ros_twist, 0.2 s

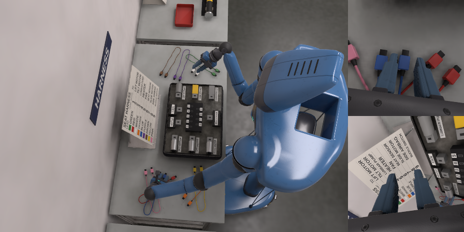R 481 -332 351, 63 38 -68, -76 8 -65, 28. L 475 288 27, -6 -64 -77, -100 6 2, 29. Base. Camera 182 655 1986, 18 -36 -91, -94 -35 -4

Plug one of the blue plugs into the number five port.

right_twist: {linear: {x: 0.000, y: 0.000, z: 0.000}, angular: {x: 0.00, y: 0.00, z: 0.00}}
right_gripper: {position: 0.028}
left_twist: {linear: {x: 0.004, y: 0.002, z: -0.013}, angular: {x: 0.01, y: 0.01, z: -0.01}}
left_gripper: {position: 0.000}
cmd_vel: {linear: {x: 0.000, y: 0.000}, angular: {z: 0.00}}
